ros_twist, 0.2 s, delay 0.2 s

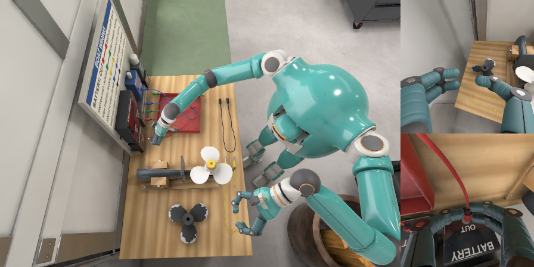R 644 -359 51, 53 -10 -84, 48 86 19, 6, tips 0 -13 129, 12 9 130, -12 13 132. L 566 161 357, 77 -9 -63, -32 -92 -25, 25, tips 0 22 129, 12 -21 130, -12 -21 130. Base. Camera 663 127 1063, -21 -34 -92, -83 55 -1

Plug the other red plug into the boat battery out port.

right_twist: {linear: {x: 0.038, y: -0.024, z: -0.020}, angular: {x: 0.00, y: 0.00, z: 0.00}}
right_gripper: {position: 0.000}
right_thumb: {thumb_x: 0.000, thumb_y: 0.000, thumb_z: 0.000}
right_index: {index_x: 0.000, index_y: 0.000, index_z: 0.000}
right_middle: {middle_x: 0.000, middle_y: 0.000, middle_z: 0.000}
left_twist: {linear: {x: 0.000, y: 0.000, z: 0.000}, angular: {x: 0.00, y: 0.00, z: 0.00}}
left_gripper: {position: 0.026}
left_thumb: {thumb_x: 0.000, thumb_y: 0.000, thumb_z: 0.000}
left_index: {index_x: 0.000, index_y: 0.000, index_z: 0.000}
left_middle: {middle_x: 0.000, middle_y: 0.000, middle_z: 0.000}
cmd_vel: {linear: {x: 0.000, y: 0.000}, angular: {z: 0.00}}
